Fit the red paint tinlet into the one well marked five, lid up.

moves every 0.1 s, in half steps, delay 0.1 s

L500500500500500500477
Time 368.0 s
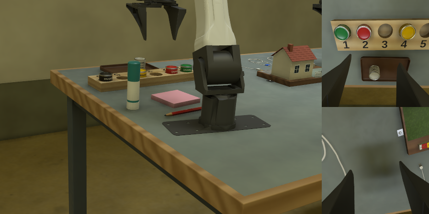C518 R635545575500600498406499466075 L497546523501600499406501465075

L502498499500504500500
L506494498503512501500
L508492499504522501500
L515492501504532499500
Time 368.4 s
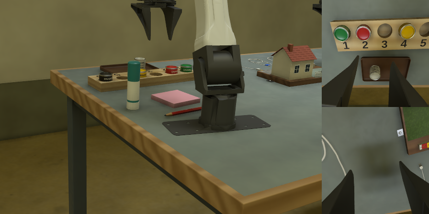C518 R635545575500600498406499466075 L497546523501600499405501469052

L517492500504538499500
L519492500504540501500
L518496498504540501500
L520500497504542499500
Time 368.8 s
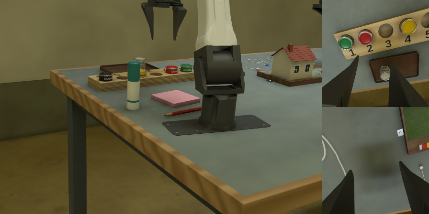C518 R635545575500600498406499466075 L500546523502600499400501493052

L518508498504540499500
L518514498504540499500
L517522500504540499500
L517528500506542498500
